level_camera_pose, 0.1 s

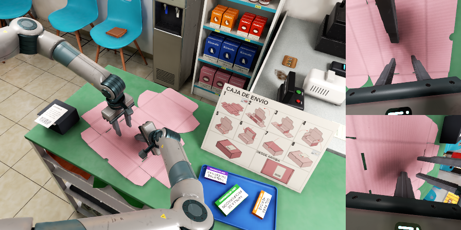R -102 872 638, -48 69 54, -48 -72 50, 0. L -167 856 669, 5 100 6, -63 8 -78, 50. Base. Camera 888, 4 75 66, 100 -6 0
R474718410452569554452428550000 L458714417505600506437508422050 B500500500

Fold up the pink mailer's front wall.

R474722408452572551451430552000
